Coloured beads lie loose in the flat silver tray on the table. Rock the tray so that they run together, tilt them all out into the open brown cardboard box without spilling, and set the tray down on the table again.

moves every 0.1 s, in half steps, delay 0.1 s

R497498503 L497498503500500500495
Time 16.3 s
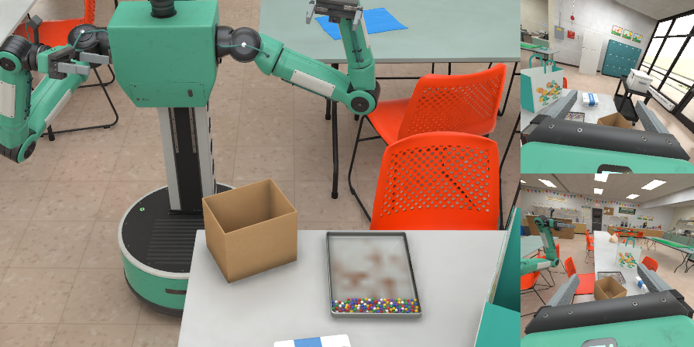C536 R399690621598508482485473405110e316769660 L542684659478508403403492521110e574770718

L503508493503500499500
L512524475507498498489
L523544451511496498500
L530560434517496496490
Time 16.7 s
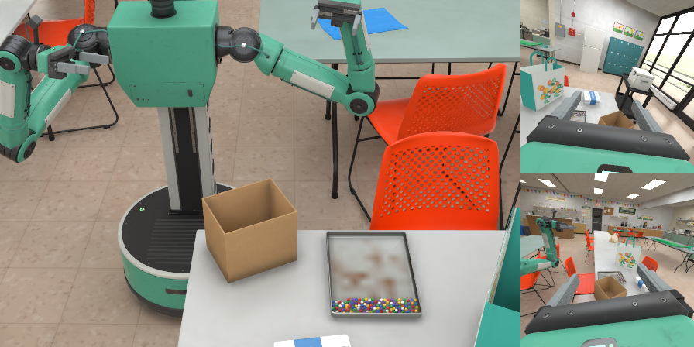C536 R399690621598508482484473405110e316769660 L544688655479511403402492520096e573771718

L535570426519496495500
L535572426519496495491
L535574426519496496500
L535574426517496496490
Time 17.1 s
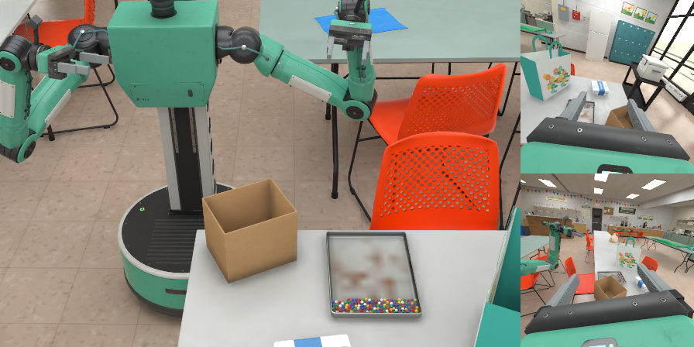C536 R399690621598508482484473405110e316769660 L551703639482525405402493517077e572776720

L534572428517496496500
L534574428517496496491
L536574428517494496500
L536574430517494496492
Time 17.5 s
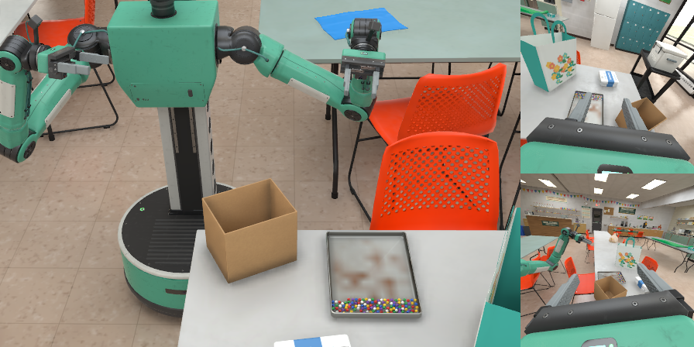C536 R399690621598508482484473405110e316769660 L559720623485537408401494513058e571778721

L535576432517496496500
L535578432515496495500
L534578434514496497500
L535578436514496497497e499492480
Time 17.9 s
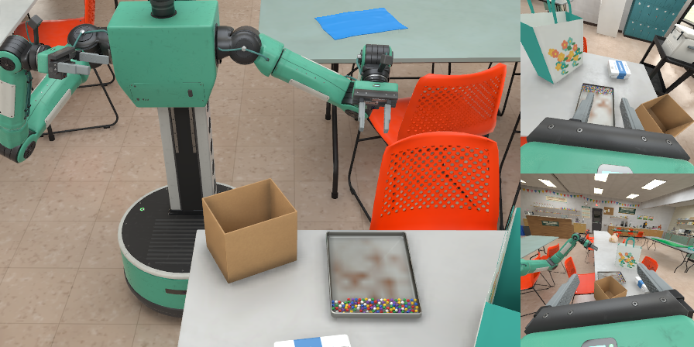C536 R399690621598508482484473405110e316769660 L567737608489548413401495509050e572776721

L535578438512496496500e495498474
L533580438512496496500e491500469
L533582438511498498500e488502463
L534582440510498497497e484506457
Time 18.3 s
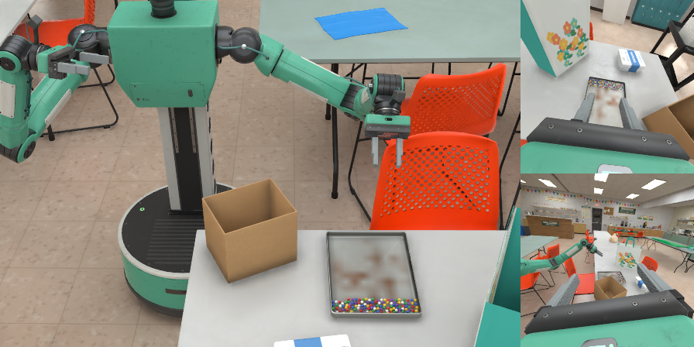C536 R399690621598508482484473405110e316769660 L575755594492557418400497507047e571776717

L535584443510496497500e479512453
L533584442510496497500
L533584442510498497500
L532584444510498497497
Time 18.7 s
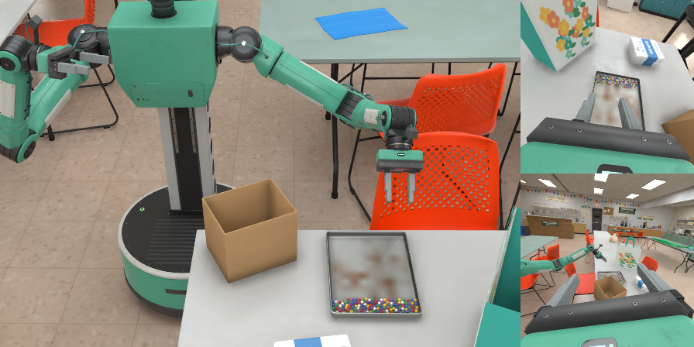C536 R399690621598508482484473405110e316769660 L584777580495564424400498505044e566778705

L532582444508496497500
L532584444508496497500
L528574451508498497500
L521558461507498498500
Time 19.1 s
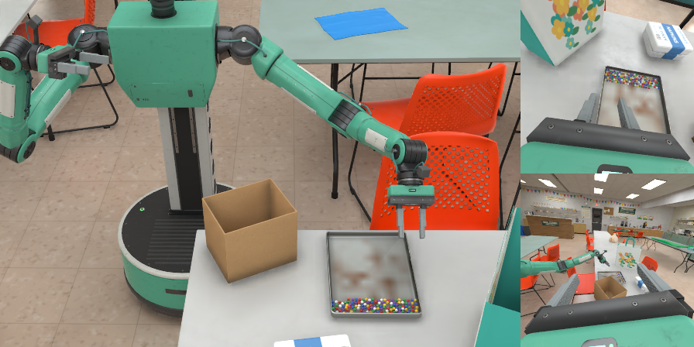C536 R399690621598508482484473405110e316769660 L590793570497569428400500503041e561778696

R499498504 L513532477
L504510491
hold
hold
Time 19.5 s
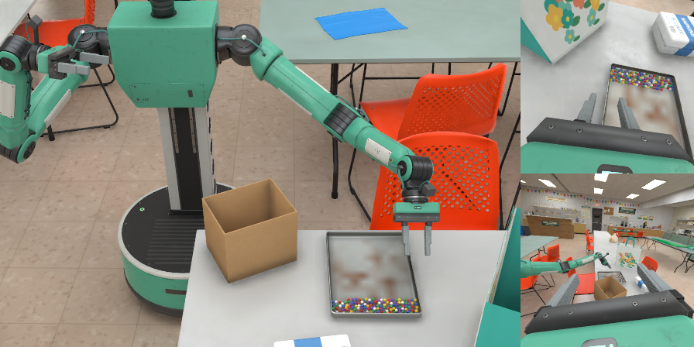C536 R399690621598508482484473405110e316769660 L593800565498571429400500503041e557777689

L499494502
hold
L497502501500500500493
L497524497e484510485
L497546492500502500493
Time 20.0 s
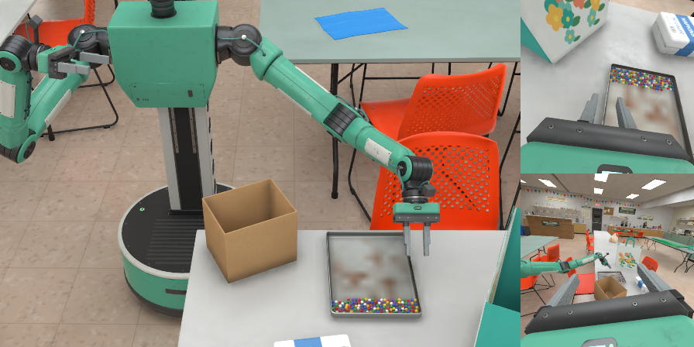C536 R399690621598508482484473405110e316769660 L593801565498571429400500503034e557777689

L495558490
L495554490500500500497
L496544494
L495530496
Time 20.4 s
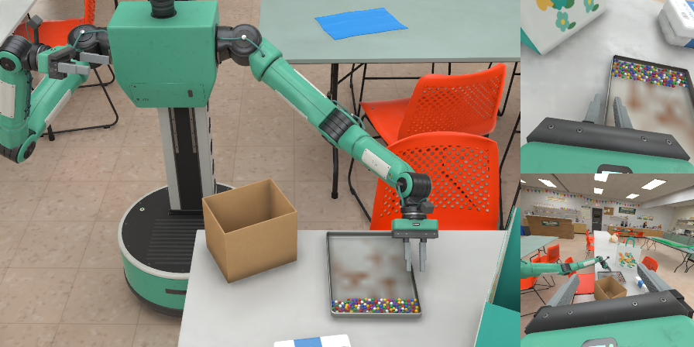C536 R399690621598508482484473405110e316769660 L592813563497571429400500503024e553780686

L496514499
hold
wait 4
L498494506
hold
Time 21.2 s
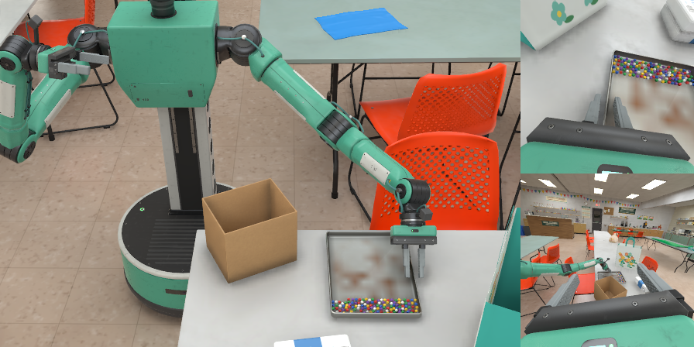C536 R399690621598508482484473405110e316769660 L592816562498571429400500503024e552781685

L499494504
hold
hold
hold
L497500503
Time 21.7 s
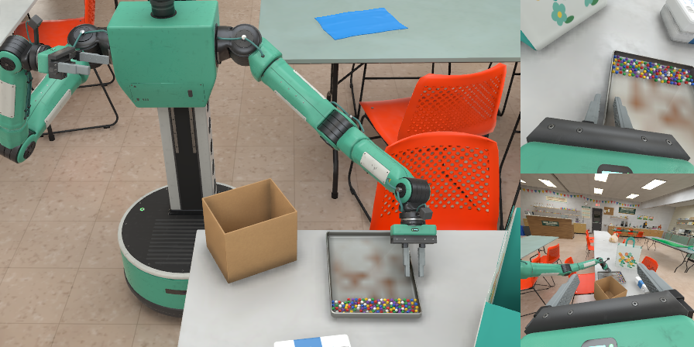C536 R399690621598508482484473405110e316769660 L592816562498571429400500503024e552781685

L497504503
L497506501
L499506502
L499506502
